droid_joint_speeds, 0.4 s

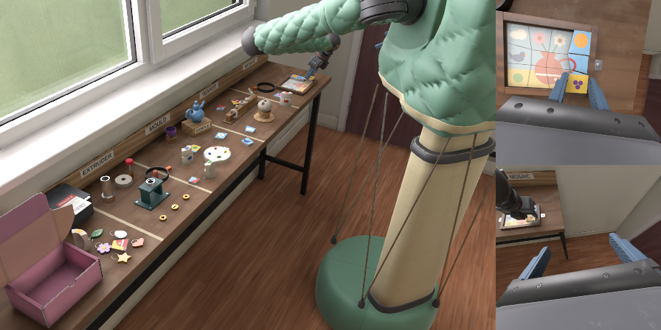R joints -3 31 -2 131 -144 66 -18, 659 -285 233, 74 34 -59, 56 -79 25, 110. L joints 60 25 -90 94 -143 86 107, 772 21 45, 35 21 -91, 53 -85 1, 38. Torso joints 827. Base. Camera -1008 1116 927, 75 -33 -57, -38 -93 4

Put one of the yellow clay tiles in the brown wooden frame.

[0.00, 0.00, 0.00, 0.00, 0.00, 0.00, 0.00, 0.00, -0.03, -0.01, -0.01, -0.04, -0.03, -0.04, 0.00, 0.70, 0.000, 0.000, 0.000, 0.000]
